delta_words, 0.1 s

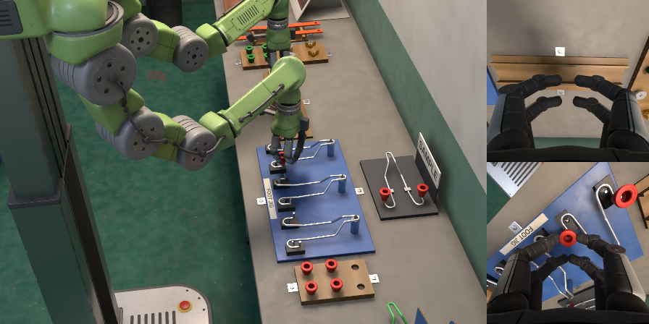R 67 1109 1322, 0 100 0, 49 0 87, 22, tips 19 -18 146, 18 20 146, -18 7 142, -18 -7 142. L 55 1071 1667, 0 100 0, -10 0 100, 16, tips 19 16 130, 18 -16 131, -18 -16 131, -18 16 131. Base. Camera 1179, -3 65 76, 100 4 0

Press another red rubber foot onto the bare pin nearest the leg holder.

R right 0 close 15t500505498i500491497m500504502r500496502 L right 0t500501500i500500500m500500500r500500500 B500500500
